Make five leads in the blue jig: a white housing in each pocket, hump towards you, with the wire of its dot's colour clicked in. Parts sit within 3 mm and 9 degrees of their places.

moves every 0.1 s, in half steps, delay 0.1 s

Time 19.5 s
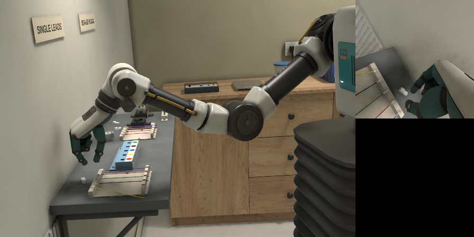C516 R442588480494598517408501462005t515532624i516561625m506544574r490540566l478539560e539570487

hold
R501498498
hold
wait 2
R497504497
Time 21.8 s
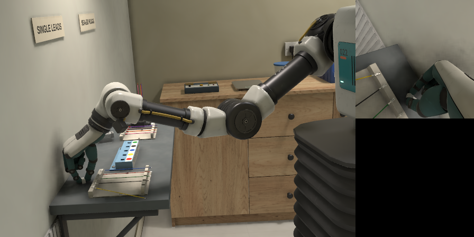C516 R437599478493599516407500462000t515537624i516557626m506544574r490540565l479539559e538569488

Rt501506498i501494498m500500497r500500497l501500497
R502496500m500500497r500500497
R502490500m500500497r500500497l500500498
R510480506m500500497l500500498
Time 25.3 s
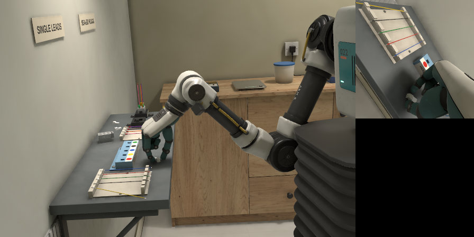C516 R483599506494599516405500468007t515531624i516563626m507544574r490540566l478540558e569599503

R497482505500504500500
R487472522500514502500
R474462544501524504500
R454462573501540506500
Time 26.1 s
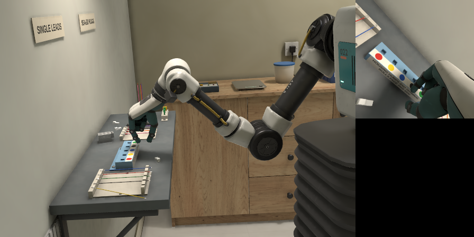C516 R469590529496598517401495509008t514530624i516563626m507544574r490540566l479539560e555591520

R433494630487564516500
R436496633484562518500
R439496635481562523500
R443498634478560528500
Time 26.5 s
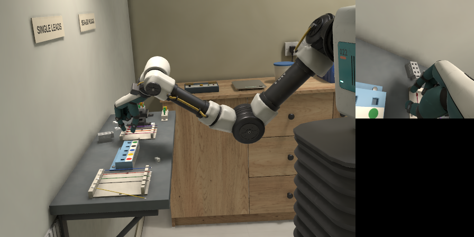C516 R455590555492599509415489551008t514530624i516563626m507544574r490540566l479539560e549582534

R449502636473560532500
R457504641468560537500
R463508641465560540500
R471510633463556542500
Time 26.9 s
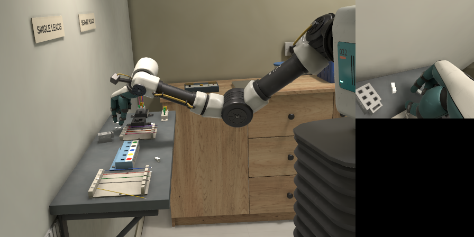C516 R444591582473596497445487583008t514530624i516563626m507544574r490540566l479539560e545572544

R480510616463552542500
R489506587471540534500
R495502555481526523500
R500498525491512515500
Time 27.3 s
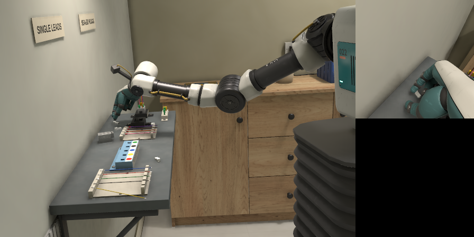C516 R439592603448585488476498597008t514530624i516563626m507544574r490540566l479539560e543565550

R502496508
R502496500500502502500
hold
R503498497500500500500
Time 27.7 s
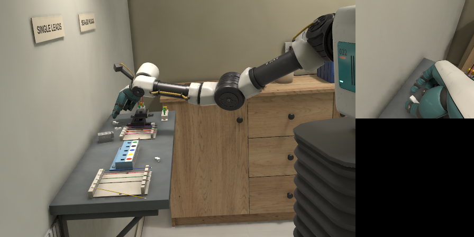C516 R438592605444582488480500598008t514530624i516563626m507544574r490540566l479539560e543565550

hold
hold
R502498501
R501506504
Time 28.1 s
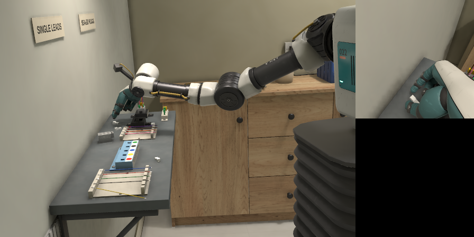C516 R438593605444582488479500598008t514530624i516563626m507544574r490540566l479539560e543565550

R502514508
R500520508
R501520506
R502518501
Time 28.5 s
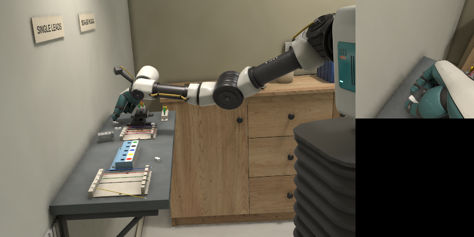C516 R437597607444582488479500598008t514530624i516563626m507544574r490540566l479539560e541563549

R504512499
R504504499
hold
hold
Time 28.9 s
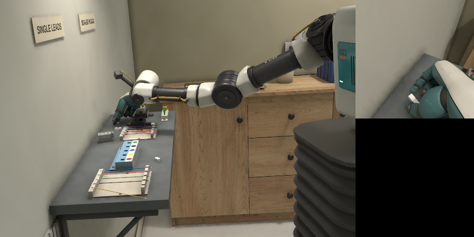C516 R437599608444582488479500598008t515530624i516563626m507544574r490540566l479539560e541563549

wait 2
R505496497t501500500
hold
R505496497
hold
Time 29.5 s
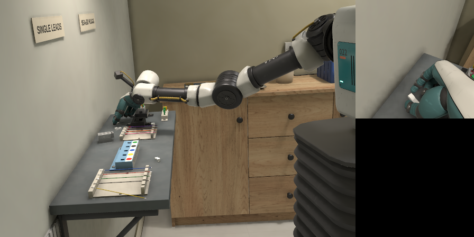C516 R438599608444582488479500598007t516531624i516563626m507544574r490540566l479539560e541564549

Rt499500500
hold
Rt499505500i500494500
hold
Rt500505500i501493500
Rt500505500i501493500
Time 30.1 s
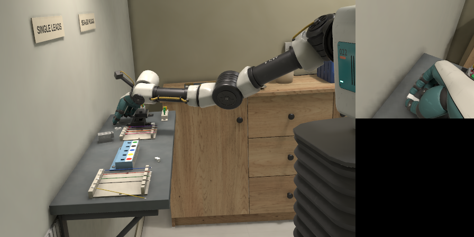C516 R438599608444582488479500598001t515535625i516557626m507544574r490540566l479539560e541564549

Rt500501500
Rt500505498i501494497m500500499r500500499l500500499
Rt500506498m500500497r500500497l500500497
Rt500505498i501496498
